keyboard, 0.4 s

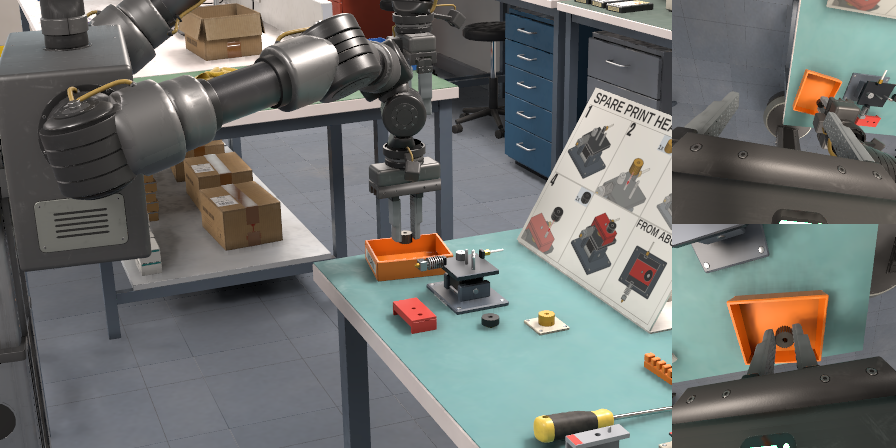R 88 644 1767, 0 100 0, -95 0 -32, 23. L 117 452 1907, 0 100 0, 21 0 -98, 110. Camera 712, -2 33 94, 100 5 0

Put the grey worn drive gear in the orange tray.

R> f22 x23
